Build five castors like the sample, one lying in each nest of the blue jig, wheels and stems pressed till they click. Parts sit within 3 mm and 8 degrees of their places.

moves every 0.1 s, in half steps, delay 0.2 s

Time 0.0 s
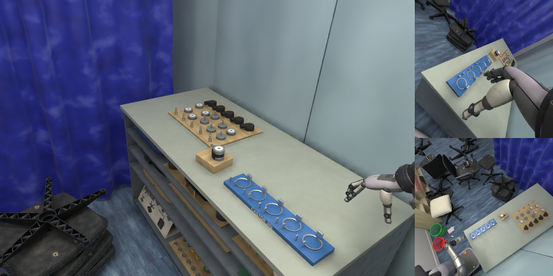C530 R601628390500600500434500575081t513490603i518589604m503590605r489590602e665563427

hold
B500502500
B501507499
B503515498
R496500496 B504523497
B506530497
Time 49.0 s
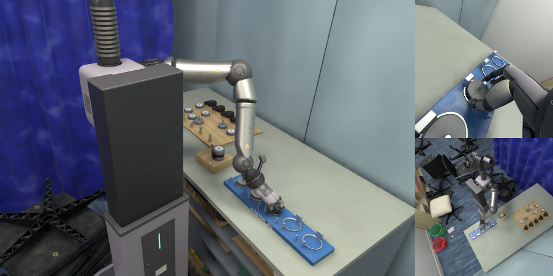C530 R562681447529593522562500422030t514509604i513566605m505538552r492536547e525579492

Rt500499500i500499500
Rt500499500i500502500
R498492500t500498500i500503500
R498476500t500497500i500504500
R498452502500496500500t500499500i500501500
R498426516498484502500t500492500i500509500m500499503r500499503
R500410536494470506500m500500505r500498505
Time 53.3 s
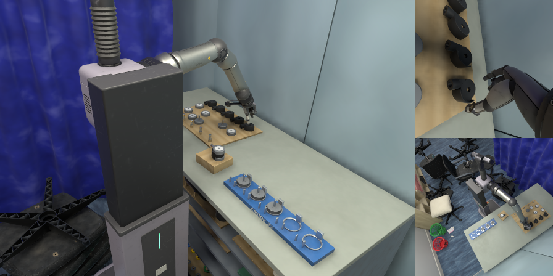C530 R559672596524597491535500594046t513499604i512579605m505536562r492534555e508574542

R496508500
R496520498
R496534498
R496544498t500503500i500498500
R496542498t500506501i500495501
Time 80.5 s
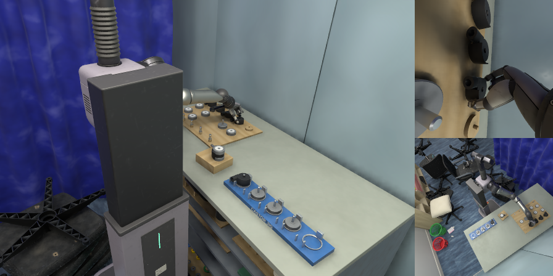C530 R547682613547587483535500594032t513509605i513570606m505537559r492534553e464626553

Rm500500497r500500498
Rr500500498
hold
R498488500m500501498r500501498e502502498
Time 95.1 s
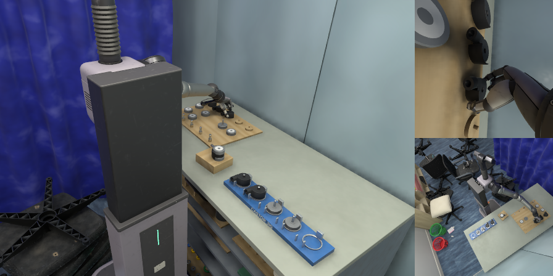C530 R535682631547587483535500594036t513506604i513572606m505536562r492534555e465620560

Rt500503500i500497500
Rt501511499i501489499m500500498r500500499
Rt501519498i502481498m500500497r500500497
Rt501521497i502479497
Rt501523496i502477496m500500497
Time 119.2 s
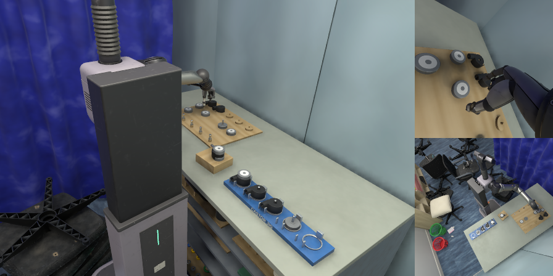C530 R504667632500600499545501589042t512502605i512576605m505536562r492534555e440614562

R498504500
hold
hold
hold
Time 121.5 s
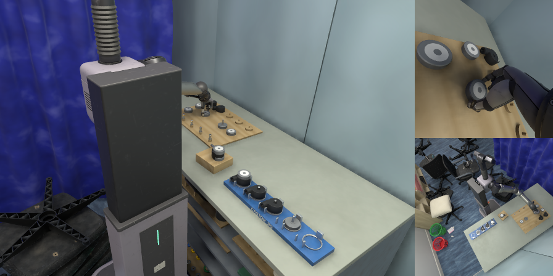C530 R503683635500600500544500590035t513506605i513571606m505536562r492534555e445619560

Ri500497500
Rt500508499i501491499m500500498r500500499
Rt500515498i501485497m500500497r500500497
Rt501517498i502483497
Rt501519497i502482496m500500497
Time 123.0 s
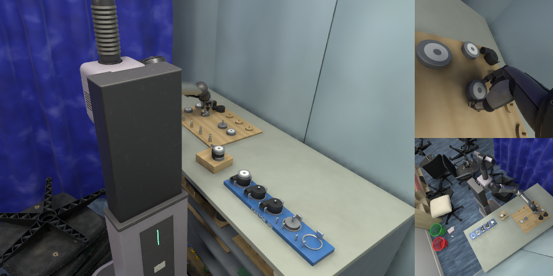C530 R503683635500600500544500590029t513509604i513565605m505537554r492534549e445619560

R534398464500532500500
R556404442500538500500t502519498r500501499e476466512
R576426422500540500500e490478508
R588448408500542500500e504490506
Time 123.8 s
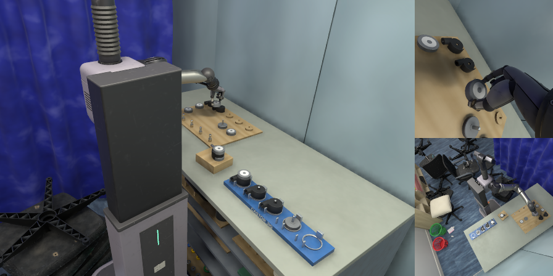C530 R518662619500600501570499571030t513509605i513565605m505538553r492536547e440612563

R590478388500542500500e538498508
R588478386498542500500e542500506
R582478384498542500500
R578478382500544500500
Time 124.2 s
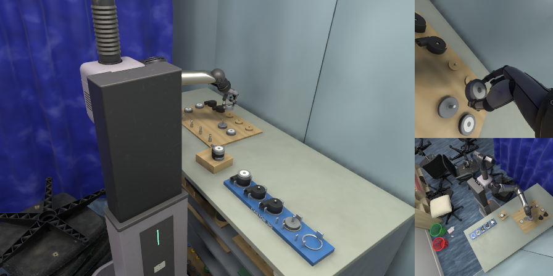C530 R534658602500600501585500553030t513509605i513565605m505538553r492536547e445612564

R572476378500544500500e546492506
R566476374500546500500e548494504
R560476370500546500500e548496502
R554478368500546500500e550496500
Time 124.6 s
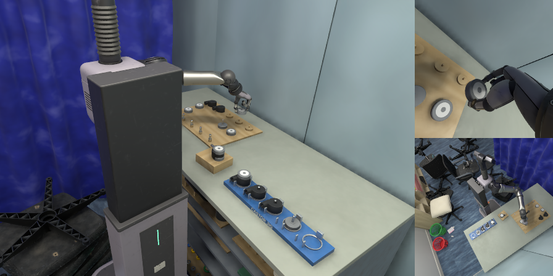C530 R547655583500600501595500531030t513509605i513565605m505538553r492536547e452611565

R546478366500546500500
R537476364498546498500
R527476362498546500500
R519476360500546500500e548492496
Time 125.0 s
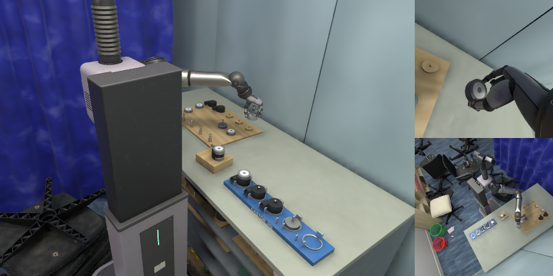C530 R557651562500600501600500506030t513509605i513565605m505538553r492536547e460610566

R513478358500546500500e548494494
R505478358500546500500e550494492
R499476358500546500500
R491476358498544500500
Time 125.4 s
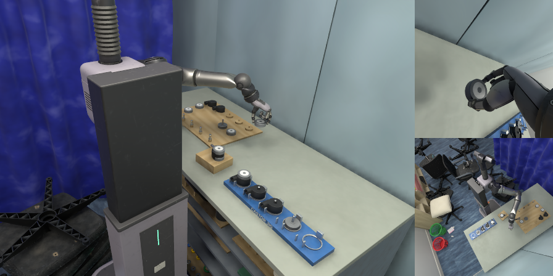C530 R562648540500600501598500480030t513509605i513565605m505538553r492536547e468608565

R485478358498544500500
R481478358498544500500
R477478360500542500500
R473478360500542498500
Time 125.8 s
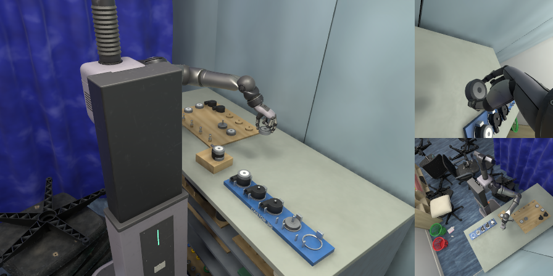C530 R562645517500600501590500456030t513509605i513565605m505538553r492536547e476606564

R469480360500542500500
R465480362498542500500
R463480364500540500500
R464480366500540500500
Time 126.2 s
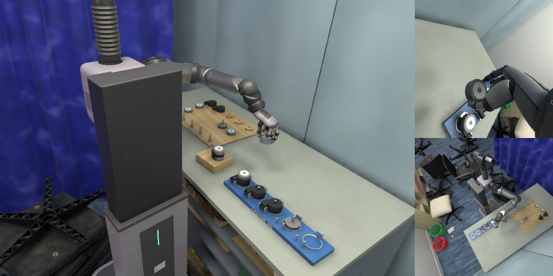C530 R558641494501600501577500436030t513509605i513565605m505538553r492536547e487602560

R466482382500534500500
R472486406498524500500
R480490438498514500500
R488494468
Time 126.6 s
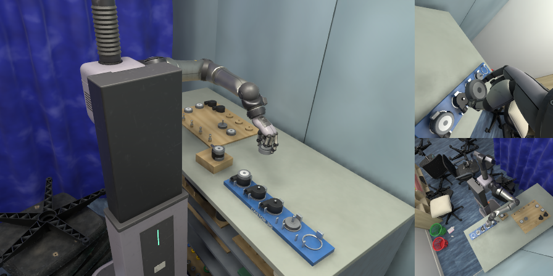C530 R553639472501600501561500420030t513509605i513565605m505538553r492536547e500596553

hold
hold
hold
hold
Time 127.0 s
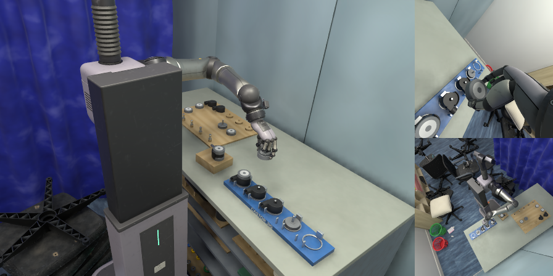C530 R551638464501600500556500417030t513509605i513565605m505538553r492536547e505593550

hold
hold
R496498502
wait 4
R496506500e498512500
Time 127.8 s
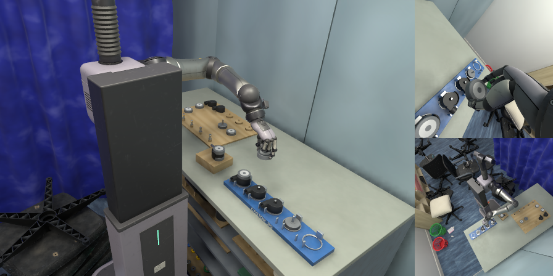C530 R551637465501600500556500417030t513509605i513565605m505538553r492536547e504593550

R498520500e498526502
R498538500e500540500
R498554500e500552500
R496562500e500556500
R496562500e500558500
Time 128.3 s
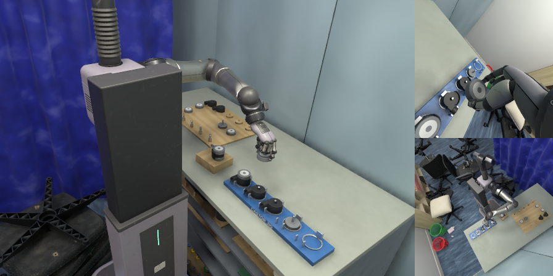C530 R551640465501600500556500417030t513509605i513565605m505538553r492536547e504596550

R496560500e500558500
R498560500e500560500
R498556500e500560500
R498556500e500562500
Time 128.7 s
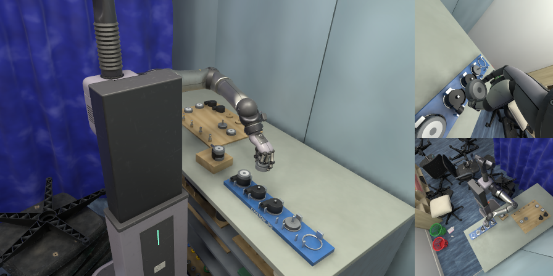C530 R551651465501600500556500417030t513509605i513565605m505538553r492536547e504605550

R498554500e500562500
R496546500e500562500
R498530500e500548498
Re500524500
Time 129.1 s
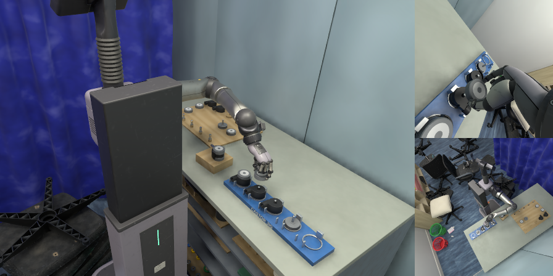C530 R551661465501600500556500417030t513509605i513565605m505538553r492536547e504615550

R498504500
hold
hold
hold
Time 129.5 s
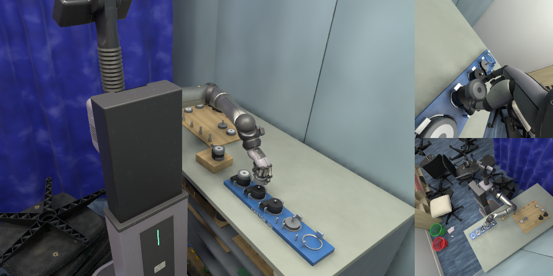C530 R551664465501600500556500417030t513509605i513565605m505538553r492536547e504621550

hold
R496504500
R496510502
R496516502
R498516500
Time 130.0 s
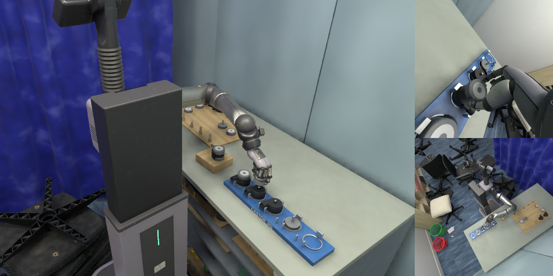C530 R551665465501600500556500417030t513509605i513565605m505538553r492536547e504621550

R498512500
hold
hold
hold
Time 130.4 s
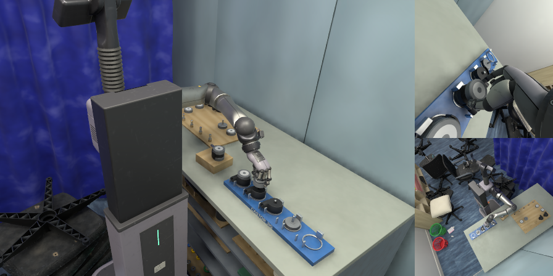C530 R551668465501600500556500417030t513509605i513565605m505538553r492536547e504621550

hold
R496504498
R496510498
R496518496
R498522498
R498522498
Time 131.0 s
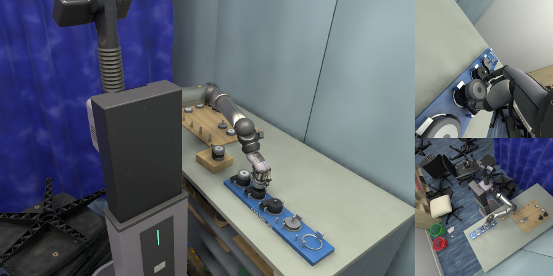C530 R550669465501600500556500417030t513509605i513565605m505538553r492536547e504621550

R498518500
R498510500
R498504500
hold
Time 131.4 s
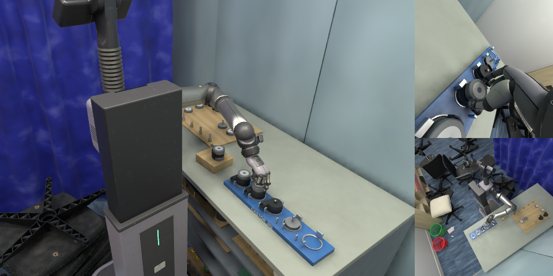C530 R550672464501600500555500417030t513509605i513565605m505538553r492536547e505620549

hold
hold
R498500500t502514498i501487498
Rt500505500i500495500
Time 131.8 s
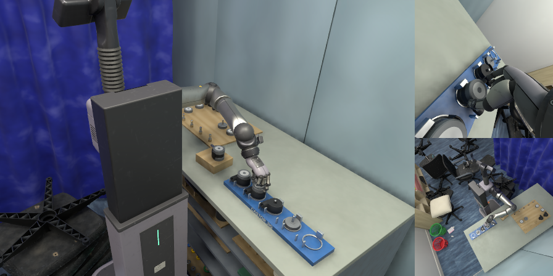C530 R551673464501600500556500417030t513509605i513565605m505538553r492536547e505620549

Rt500499500i500501500
R498494500t499498500i500502500
R496476500t500497500i500503500
R500458506502498500500t500499500i500501500
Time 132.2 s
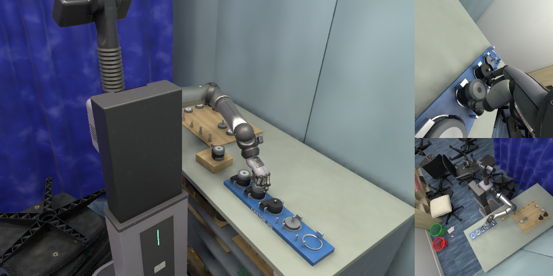C530 R551673464501600500556500417032t514508605i513566605m505538553r492536547e505620549

R510450538500488500500t500495500i500507500m500500502r500499501
R524454578500476500500i500508500m500499505r500499504
R536468612500466500500m500498506r500498506
R542480630500462500500m500499506r500499506
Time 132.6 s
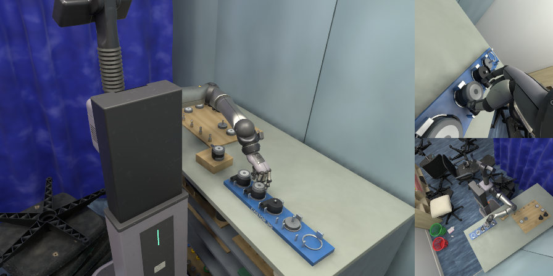C530 R551668465501600501557500418035t513505605i513569605m505538553r492536547e504621550

R545490638502460500500m500500505r500499505
R543496640502460500500r500500503
R541498642502460500500r500500502
R539498642500458500500t499501500m500500501
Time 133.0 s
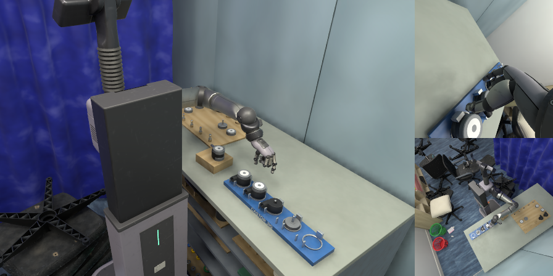C530 R558664485500600500572500431042t513501605i513576605m505536560r492534553e493628557

R537498644500458500500
R533498644500458500500m500500501
R529500644502458500500e462518510
R525500644502456500500
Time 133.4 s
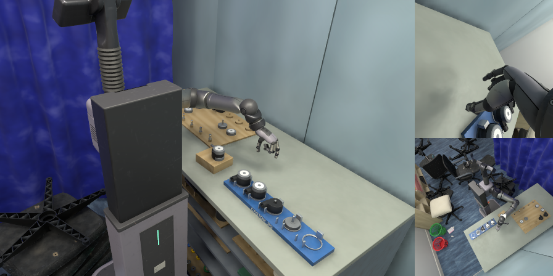C530 R564664508500600500586500449042t513502605i513576605m505536562r492534555e484631561

R519498646500456500500
R515498646500454498500
R507498646502454498500
R501498646502454500500
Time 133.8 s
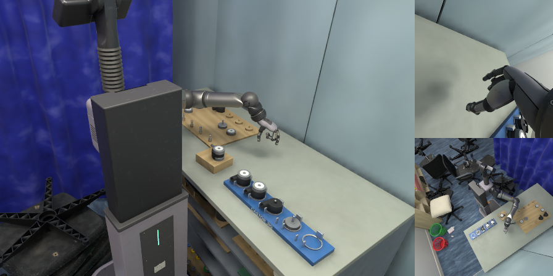C530 R569664531500600500596500471042t512502605i513576605m505536562r492534555e478634563

R491498646502452500500
R483498646500452500500e478506504
R475498644500452500500
R467498642500452500500
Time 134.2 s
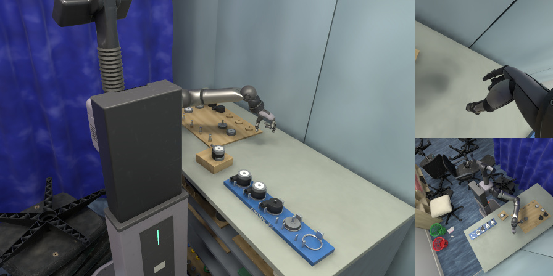C530 R569664555500600500600500497042t512502605i513576605m505536562r492534555e474634564

R457498640502452500500
R447498636502452500500
R436498634502452498500e470500506
R430496630502452498500e470500506
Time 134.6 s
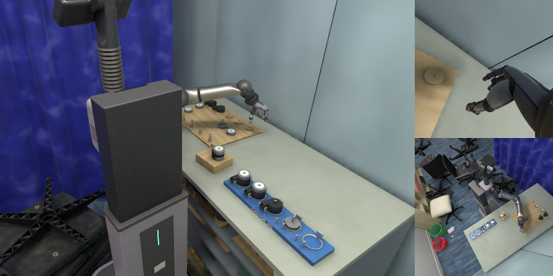C530 R565664579499600500597501524042t512502605i513576605m505536562r492534555e470634565

R422498626500454500500e470500504
R418498620500454500500e470496506
R410498616500454500500e470494506
R406498612502456500500e470494506
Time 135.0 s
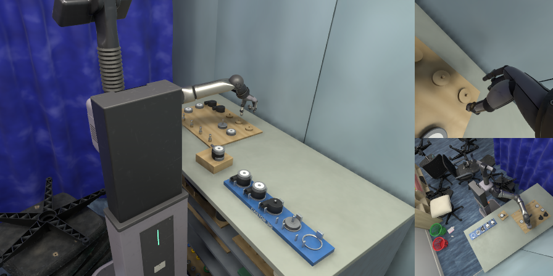C530 R554664601500600500587500549042t512502605i513576605m505536562r492534555e465634566

R402498610502456500500e470492504
R398498606502458500500e474490506
R394498604502458500500e476488506
R392498600500458500500e478488504
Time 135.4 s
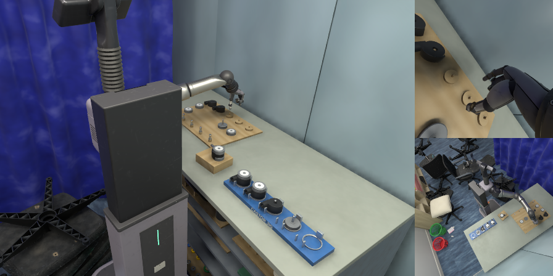C530 R539664619500600500572500569042t512502605i513576605m505536562r492534555e459633567

R390498598500458500500e484486504
R388496596500458500500e488482504
R386498594502460500500e494482506
R386502592502460500500
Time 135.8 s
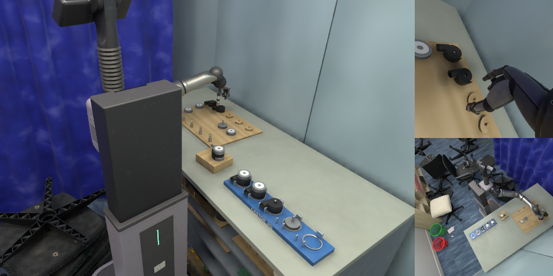C530 R522664636500600500554500584042t512502605i513576605m505536562r492534555e455631568

R390512588502460500500
R398522580502462500500
R424534558500470502500
R454540534500480502500
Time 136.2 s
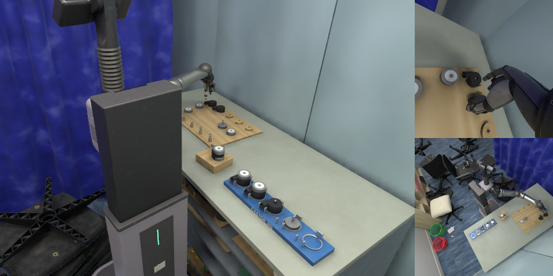C530 R504665652500600500533500594042t512502605i513576605m505536562r492534555e455628569

R478532514
hold
R498504498502498500500
hold
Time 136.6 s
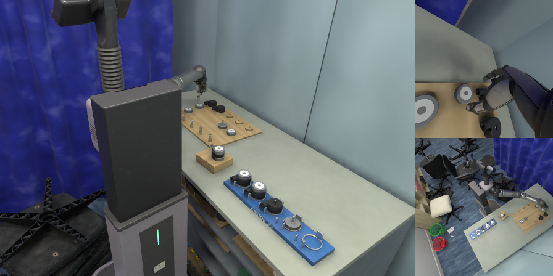C530 R494671660500600499520501598042t512502605i513576605m505536562r492534555e460626569

hold
hold
R500510498
R500526498
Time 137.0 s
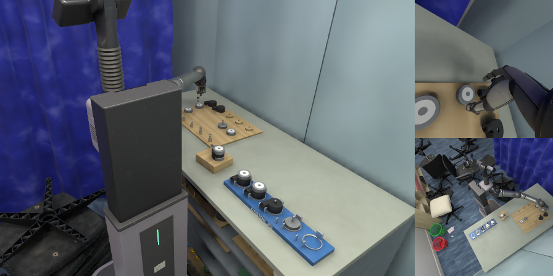C530 R494671660500600500519500598042t512502605i513576605m505536562r492534555e460626569

R500546496
R500558496t500503500i499498500
R500554496t500504500i500495500m500500499
R498544498t500502500i500498500m500501500
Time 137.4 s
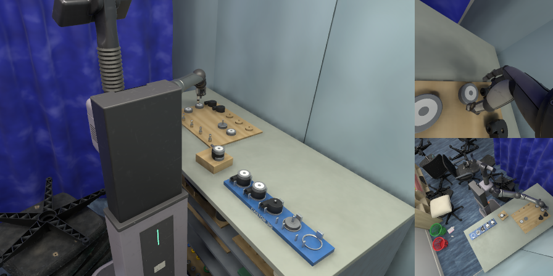C530 R494676660500600500519500598042t512502605i513576605m505536562r492534555e461627568

Rt500505500i500494500m500500499
Rt500499500i500501500m500500501
R498502496t500499500
Rt500502500i500497500
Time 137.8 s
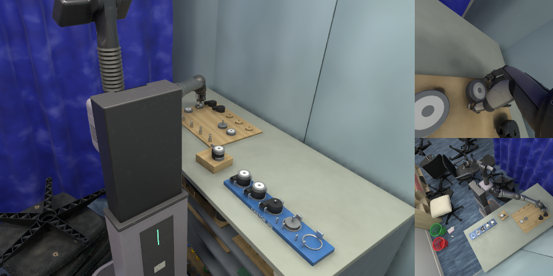C530 R494683660500600500519500598035t512506605i513571605m505537562r492534555e464630568

Rt500504500
hold
Rt500504500i500495500
Rt500499500i500495500
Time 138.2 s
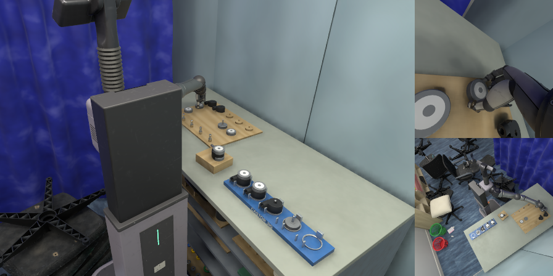C530 R494684660500600500519500598033t512508605i513569605m505537563r492534555e464630567

Rt500502500i500497500m500500499
Rt501510499i501491499m500500498r500500499
Rt501518498i501486498m500500497r500500497
Rt501519498i501485498
Rt501520497i502482496m500500497
Rm500500497r500500498
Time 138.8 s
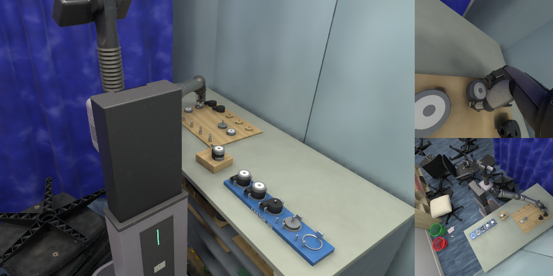C530 R494684660500600500519500598030t513509604i513566605m505537561r492534554e464630567

Rr500500498
Ri502482497m500500497r500500498
hold
Rm500500497r500500498
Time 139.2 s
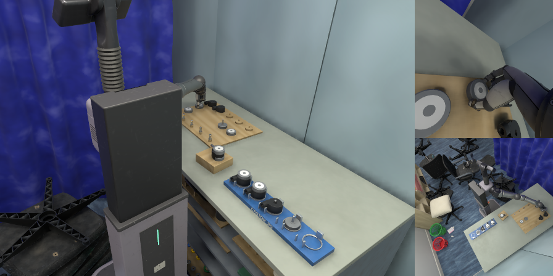C530 R494684660500600500519500598029t513510605i513566605m505537558r492534551e464630567

hold
hold
R502496496t501518497m500501498r500501498
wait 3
Rr500501499
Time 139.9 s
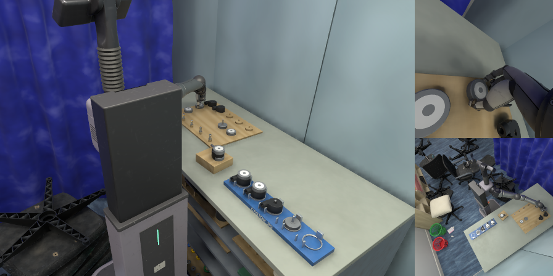C530 R494684660500600500519500598029t513510604i513567605m505537553r492534548e464630567

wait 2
R498476496
R502452494500502500500
R514420486500510500500
R534400472500516500500e460484504
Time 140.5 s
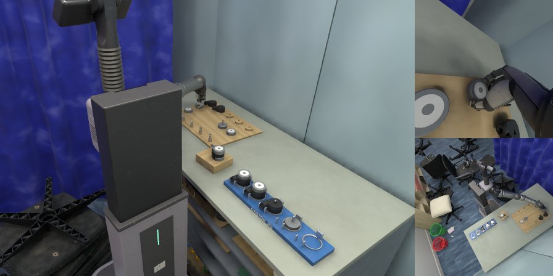C530 R494682659500600500519500598029t513510604i513567605m505538553r492536546e463630568

R562406450500522500500
R588428432500524500500
R606456418500524500500
R614478410500524500500e510514496
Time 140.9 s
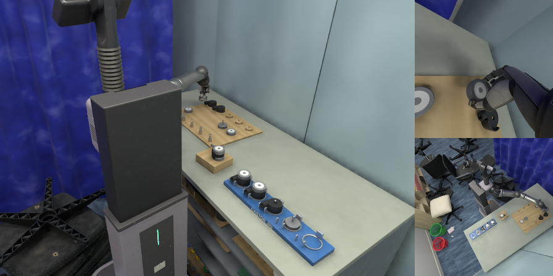C530 R500668655500600500528500596029t513510604i513567605m505538553r492536546e457628569

R618490406498524500500e522516494
R618496406498524500500e532514494
R616496404498524500500e538512494
R614498402500526498500e540510494
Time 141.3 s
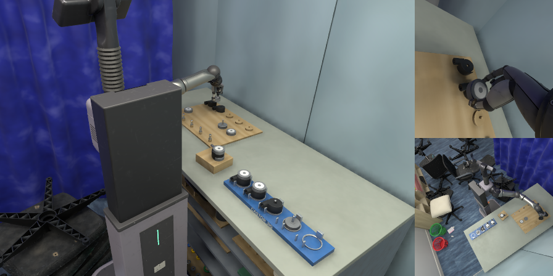C530 R519664641500600500541500591029t513510604i513567605m505538553r492536546e457629568

R612498400500526498500e546508494
R610498398500526500500e548508490
R608498394500526500500
R604496392498526500500
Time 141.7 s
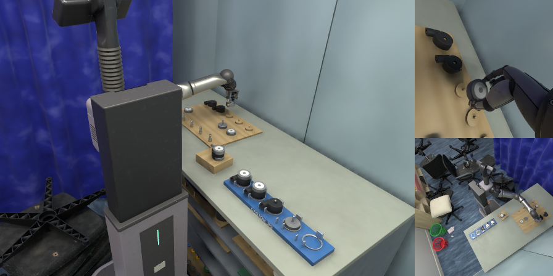C530 R538664625500600500553500585029t513510604i513567605m505538553r492536546e463631567

R600496388498526500500
R596498386498526500500
R590498382500528500500e552500484
R586498376500528498500
